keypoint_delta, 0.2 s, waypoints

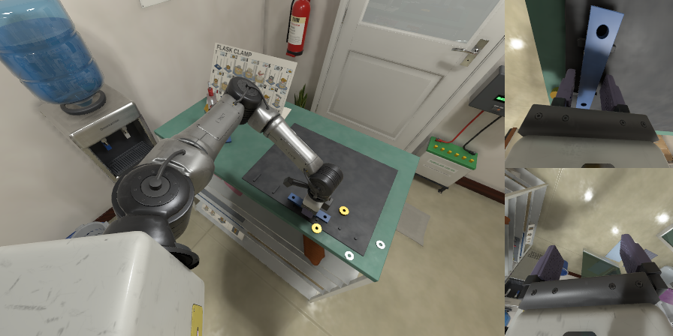R 357 375 -369, 0 100 0, 12 0 -99, 94. L 205 646 319, 0 100 0, 61 0 80, 43. Base. Head 83 53. Camera 674, 0 80 61, 100 0 0

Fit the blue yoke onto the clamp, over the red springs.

R500500500 L500500500475500468524500532 B500500500 E500500
